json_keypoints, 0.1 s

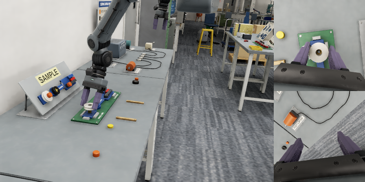R 339 -409 306, 8 3 -100, -38 -92 -6, 94. L 294 589 58, 4 43 -90, 100 -9 0, 51. Base. Camera -288 1481 508, 36 -87 -33, -92 -40 6
{"right": {"points": [328.8, -413.1, 425.9, 360.1, -356.3, 310.0, 317.2, -461.7, 302.9]}, "left": {"points": [289.3, 537.2, 166.7, 329.3, 585.7, 58.6, 258.9, 591.8, 58.4]}, "base": [0.0, 0.0, 0.000]}

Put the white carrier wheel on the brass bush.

{"left": {"points": [290.7, 536.9, 165.2, 326.0, 585.9, 57.1, 265.0, 591.1, 56.9]}, "base": [0.0, 0.1, 0.000]}
